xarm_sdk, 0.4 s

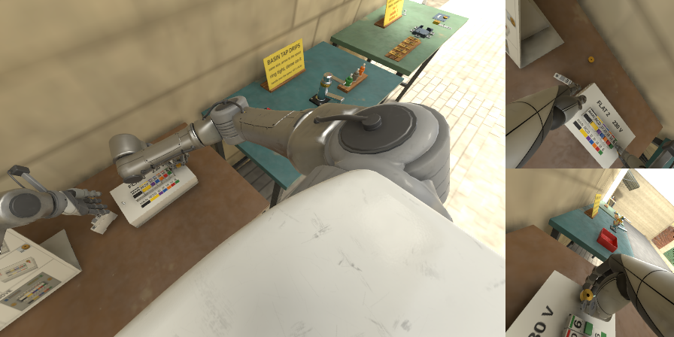R 634 -127 79, 0 0 -100, -7 -100 0, 17, tips 16 35 134, 26 68 136, 6 67 135, -11 47 60. L 618 85 193, 15 -88 -45, -27 -48 84, 40, tips 30 -104 101, 29 -155 104, 5 -166 111, -19 -156 105. Base. Head -43 58. Camera 104 -46 760, 38 -36 -85, -69 -73 0
right.set_servo_cartesian([634.3, -127.5, 78.9, -179.8, -0.1, -3.8])
right.set_gripper_position(139)
right.move_thumb(16.0, 34.7, 133.9)
right.move_index(26.1, 68.4, 135.5)
right.move_middle(6.5, 67.4, 134.6)
right.move_ring(-11.1, 46.8, 60.3)
left.set_servo_cartesian([617.6, 84.5, 193.4, 118.4, -17.8, 0.1])
left.set_gripper_position(326)
left.move_thumb(30.4, -104.3, 101.4)
left.move_index(29.1, -155.1, 104.3)
left.move_middle(4.9, -165.5, 110.6)
left.move_ring(-18.9, -156.3, 105.4)
base.move(0.0, 0.0, 0.0)
head.move(-43.3, 58.3)

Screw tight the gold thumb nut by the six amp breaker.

right.set_servo_cartesian([634.1, -128.3, 79.2, -179.9, -0.1, -3.5])
right.set_gripper_position(197)
right.move_thumb(15.0, 30.3, 134.1)
right.move_index(26.1, 72.4, 135.7)
right.move_middle(6.5, 71.3, 134.7)
right.move_ring(-11.0, 46.6, 60.2)
left.set_servo_cartesian([617.5, 84.1, 193.6, 118.4, -17.9, 0.1])
left.set_gripper_position(327)
left.move_thumb(30.7, -103.9, 101.2)
left.move_index(29.2, -155.2, 104.3)
left.move_middle(4.9, -164.9, 111.2)
left.move_ring(-18.9, -156.4, 105.3)
